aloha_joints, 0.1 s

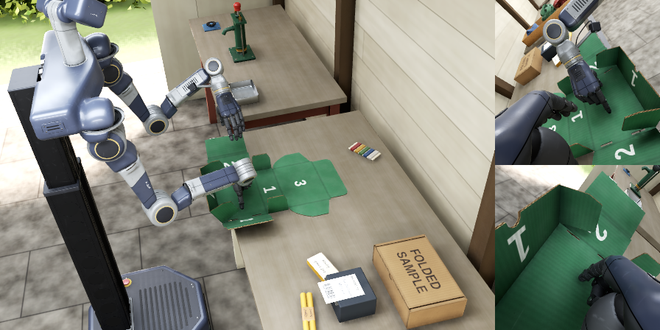R joints -2 22 -16 66 42 -76 -77, 453 -12 15, 1 0 -100, 4 100 1, 64, tips 18 -8 123, 15 99 126, 6 44 74, -10 40 66, -21 39 60. L joints 22 30 -12 87 50 -110 -72, 464 172 184, 1 -6 -100, -15 99 -7, 96, tips 15 12 123, 21 -104 125, 4 -106 126, -12 -107 121, -28 -104 102. Torso joints 662. Base. Camera 256 -1456 1314, 13 77 -62, 97 -22 -8
[0.380, 0.521, -0.205, 1.524, 0.879, -1.914, -1.261, 1.00, 0.015, 0.012, 0.123, 0.021, -0.104, 0.125, 0.004, -0.106, 0.126, -0.012, -0.107, 0.121, -0.028, -0.104, 0.102, -0.028, 0.382, -0.280, 1.152, 0.734, -1.332, -1.349, 0.67, 0.018, -0.008, 0.123, 0.015, 0.099, 0.126, 0.006, 0.044, 0.074, -0.010, 0.040, 0.066, -0.021, 0.039, 0.060, 0.662, 0.000, 0.000, 0.000]

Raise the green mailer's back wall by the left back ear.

[0.303, 0.652, -0.231, 1.327, 0.873, -1.839, -1.282, 0.84, 0.015, -0.001, 0.125, 0.021, -0.093, 0.125, 0.004, -0.095, 0.125, -0.012, -0.095, 0.121, -0.027, -0.096, 0.106, -0.034, 0.384, -0.287, 1.129, 0.716, -1.322, -1.343, 0.67, 0.019, -0.009, 0.123, 0.016, 0.097, 0.126, 0.006, 0.044, 0.074, -0.010, 0.040, 0.066, -0.021, 0.039, 0.060, 0.661, 0.000, 0.000, 0.000]
